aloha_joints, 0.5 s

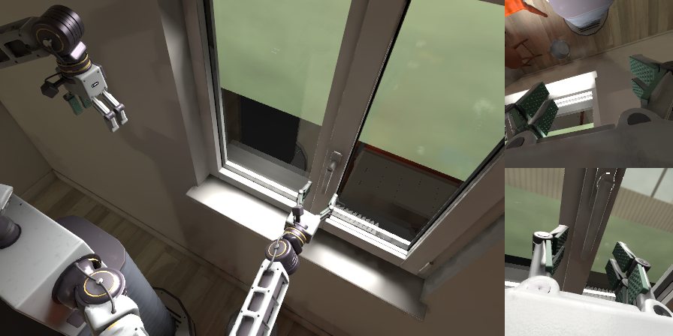R joints 74 111 -78 117 -24 -9 -60, 584 -593 1340, 100 -3 -1, -3 -100 -3, 70. L joints 159 9 -106 74 -24 107 -115, 350 -53 1586, 0 0 -100, 0 100 0, 112. Torso joints 470. Camera 18 -690 2152, 54 31 -78, 51 -86 0
[2.775, 0.161, -1.853, 1.286, -0.416, 1.875, -2.006, 1.00, 1.289, 1.938, -1.353, 2.042, -0.422, -0.161, -1.044, 0.62, 0.470]

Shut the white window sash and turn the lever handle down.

[2.771, 0.157, -1.855, 1.280, -0.419, 1.875, -2.009, 1.00, 1.434, 2.112, -1.481, 2.166, -0.505, -0.097, -0.989, 0.62, 0.470]
